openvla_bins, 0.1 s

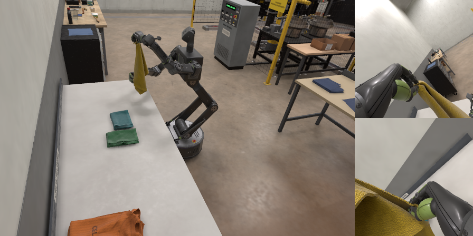R -383 -337 2063, 10 58 -81, -99 -1 -12, 0, tips 15 36 124, 23 47 125, 2 46 125, -13 47 122, -27 49 110. L -309 -594 1861, -44 26 86, 37 92 -9, 0, tips 17 -43 122, 22 -59 126, 4 -55 124, -12 -51 122, -28 -53 109. Base. Camera 2001, 8 -81 -58

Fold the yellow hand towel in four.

128 122 131 131 125 127 0 128 128 128 128 128 128 128 128 128 128 128 128 128 128 128 129 130 127 129 125 126 0 128 128 128 128 128 128 128 128 128 128 128 128 128 128 128 128 128 128
